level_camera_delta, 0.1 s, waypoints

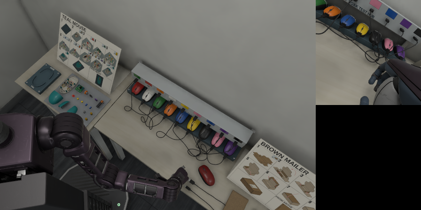R 110 1231 226, -12 98 13, 73 0 69, 15, tips 14 20 90, 14 59 91, 5 36 63, -8 34 55, -18 32 50. Base. Camera 1293, 2 90 43, 100 -2 0

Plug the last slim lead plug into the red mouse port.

R500500499500500500501t500500500i500500500m500500499r500500500l500500500 B452446499
